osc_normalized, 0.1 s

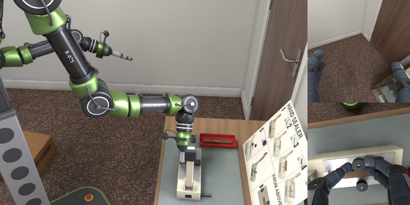R 442 -366 87, 1 1 -100, 67 74 1, 22, tips 0 -21 145, 12 18 146, -12 17 146. L 471 206 300, 78 26 -57, 31 -95 0, 126, tips 0 75 145, 12 -74 147, -12 -74 147. Base. Camera -89 -1039 1010, 41 69 -60, 84 -54 -3

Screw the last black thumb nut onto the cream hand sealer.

[0.002, 0.000, 0.003, 0.005, 0.003, 0.357, 0.64, 0.000, 0.000, 0.000, 0.000, 0.000, 0.000, 0.000, 0.000, 0.000, -0.002, 0.003, 0.000, 0.000, 0.000, 0.000, -1.00, 0.000, 0.000, 0.000, 0.000, 0.000, 0.000, 0.000, 0.000, 0.000, 0.000, 0.000, 0.000]
